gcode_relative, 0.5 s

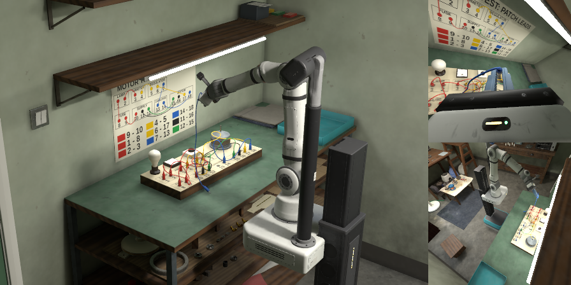R 609 -135 417, 76 -48 -44, -16 -80 58, 12. Base. Camera -1007 1899 1337, 56 -73 -40, -79 -61 1

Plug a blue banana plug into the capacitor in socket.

G91 G1 X3.5 Y-57.8 Z-101.9 A12.7 B4.1 C-14.3 S0.0
